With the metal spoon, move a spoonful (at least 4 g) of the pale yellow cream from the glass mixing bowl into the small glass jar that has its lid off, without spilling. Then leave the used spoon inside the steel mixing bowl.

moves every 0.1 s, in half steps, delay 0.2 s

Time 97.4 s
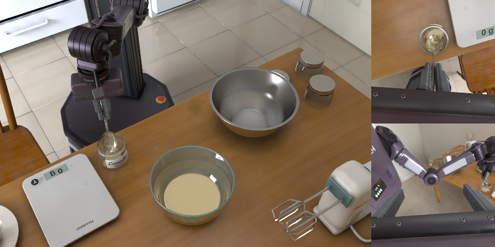C549 R374616503595530490487509401110e287635574 L447690418500600498402500482007e456667503

hold
hold
hold
hold
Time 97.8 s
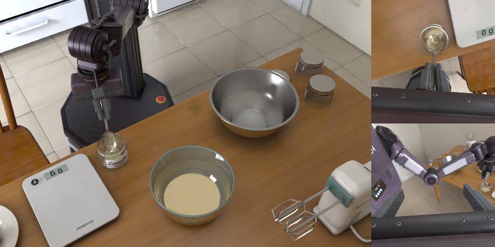C549 R374616503595530490487509401110e287635574 L447690418500600498402500482007e456667503

hold
hold
hold
hold
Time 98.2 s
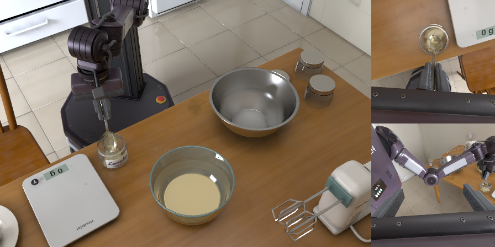C549 R374616503595530490487509401110e287635574 L447690418500600498402500482007e456667503

hold
hold
hold
hold
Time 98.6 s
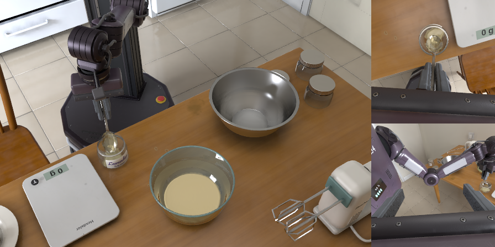C549 R374616503595530490487509401110e287635574 L447690418500600498402500482007e456667503

hold
hold
hold
hold
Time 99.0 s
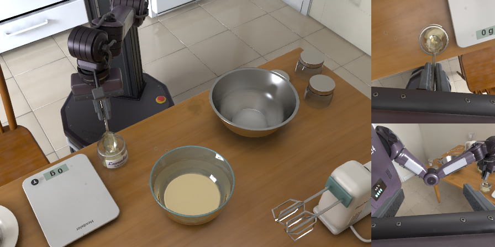C549 R374616503595530490487509401110e287635574 L447690418500600498402500482007e456667503

hold
hold
hold
hold
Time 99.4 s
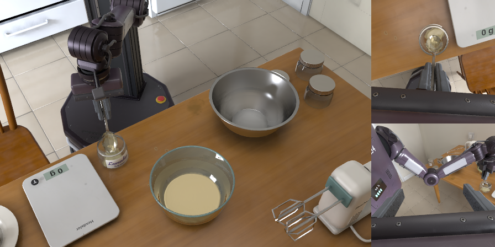C549 R374616503595530490487509401110e287635574 L447690418500600498402500482007e456667503

hold
hold
hold
hold
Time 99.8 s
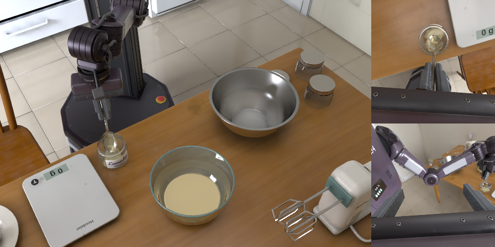C549 R374616503595530490487509401110e287635574 L447690418500600498402500482007e456667503

hold
hold
hold
hold
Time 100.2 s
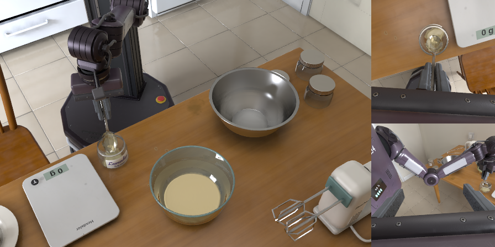C549 R374616503595530490487509401110e287635574 L447690418500600498402500482007e456667503

hold
hold
hold
hold
